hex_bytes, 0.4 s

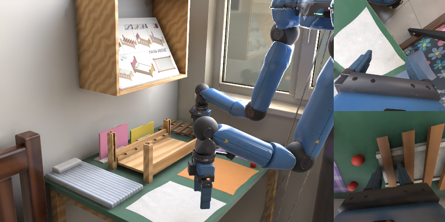R 192 637 1721, 0 100 0, -89 0 45, 42. L 122 568 953, 0 100 0, 10 0 -99, 94. Base. Camera 1399, 1 29 96, 100 -2 0

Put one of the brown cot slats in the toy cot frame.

800805813800800800958800800800800800800000800800800
